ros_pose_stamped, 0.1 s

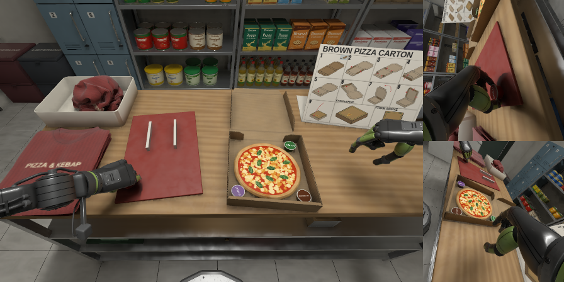R 420 -422 152, 8 15 -98, 50 85 17, 32, tips 15 14 124, 15 79 126, 7 43 74, -10 40 66, -21 39 59. L 410 263 28, 46 20 -87, -42 91 -1, 20, tips 15 -22 124, 15 -69 125, 6 -44 67, -10 -40 60, -21 -40 54. Base. Head 0 49. Camera 100 -1 577, 66 0 -75, 0 -100 0
right_pose: {position: {x: 0.4199, y: -0.4217, z: 0.1520}, orientation: {x: 0.261, y: 0.961, z: 0.085, w: 0.020}}
right_gripper: {position: 0.0319}
right_thumb: {thumb_x: 0.0148, thumb_y: 0.0144, thumb_z: 0.1242}
right_index: {index_x: 0.0146, index_y: 0.0790, index_z: 0.1256}
right_middle: {middle_x: 0.0065, middle_y: 0.0434, middle_z: 0.0741}
right_ring: {ring_x: -0.0099, ring_y: 0.0400, ring_z: 0.0657}
right_little: {little_x: -0.0215, little_y: 0.0393, little_z: 0.0594}
left_pose: {position: {x: 0.4103, y: 0.2631, z: 0.0284}, orientation: {x: -0.209, y: 0.943, z: 0.052, w: 0.254}}
left_gripper: {position: 0.0195}
left_thumb: {thumb_x: 0.0152, thumb_y: -0.0217, thumb_z: 0.1242}
left_index: {index_x: 0.0148, index_y: -0.0686, index_z: 0.1253}
left_middle: {middle_x: 0.0063, middle_y: -0.0438, middle_z: 0.0673}
left_ring: {ring_x: -0.0096, ring_y: -0.0400, ring_z: 0.0597}
left_little: {little_x: -0.0206, little_y: -0.0399, little_z: 0.0544}
base: {forward: 0.0000, left: 0.0000, turn_left: 0.000}
head: {pan: -0.002, tilt: 0.850}

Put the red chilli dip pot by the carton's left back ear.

right_pose: {position: {x: 0.4198, y: -0.4218, z: 0.1521}, orientation: {x: 0.261, y: 0.961, z: 0.085, w: 0.020}}
right_gripper: {position: 0.0315}
right_thumb: {thumb_x: 0.0147, thumb_y: 0.0147, thumb_z: 0.1242}
right_index: {index_x: 0.0147, index_y: 0.0789, index_z: 0.1256}
right_middle: {middle_x: 0.0065, middle_y: 0.0435, middle_z: 0.0742}
right_ring: {ring_x: -0.0099, ring_y: 0.0401, ring_z: 0.0653}
right_little: {little_x: -0.0213, little_y: 0.0393, little_z: 0.0594}
left_pose: {position: {x: 0.4124, y: 0.2601, z: 0.0617}, orientation: {x: -0.211, y: 0.942, z: 0.052, w: 0.255}}
left_gripper: {position: 0.0045}
left_thumb: {thumb_x: 0.0161, thumb_y: -0.0327, thumb_z: 0.1224}
left_index: {index_x: 0.0162, index_y: -0.0576, index_z: 0.1230}
left_middle: {middle_x: 0.0063, middle_y: -0.0438, middle_z: 0.0653}
left_ring: {ring_x: -0.0096, ring_y: -0.0410, ring_z: 0.0574}
left_little: {little_x: -0.0206, little_y: -0.0397, little_z: 0.0529}
base: {forward: 0.0000, left: -0.0002, turn_left: 0.000}
head: {pan: 0.001, tilt: 0.848}
